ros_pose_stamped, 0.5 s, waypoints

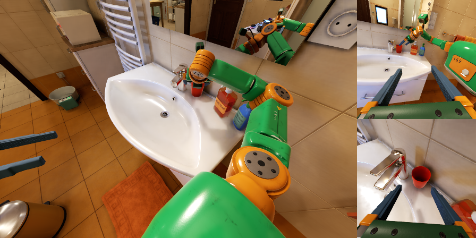R 413 -428 1005, 48 -53 -70, -75 -67 -1, 80. L 397 84 1071, -24 -95 -19, -94 19 27, 80. Camera 112 -53 1306, 49 -44 -76, -67 -75 0
right_pose: {position: {x: 0.4129, y: -0.4278, z: 1.0054}, orientation: {x: 0.839, y: -0.379, z: 0.358, w: 0.154}}
right_gripper: {position: 0.0800}
left_pose: {position: {x: 0.3969, y: 0.0844, z: 1.0714}, orientation: {x: 0.553, y: -0.537, z: 0.316, w: 0.553}}
left_gripper: {position: 0.0800}

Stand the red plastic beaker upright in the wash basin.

right_pose: {position: {x: 0.4492, y: -0.4887, z: 0.9438}, orientation: {x: 0.795, y: -0.480, z: 0.321, w: 0.186}}
left_pose: {position: {x: 0.3972, y: 0.0843, z: 1.0712}, orientation: {x: 0.553, y: -0.537, z: 0.316, w: 0.553}}
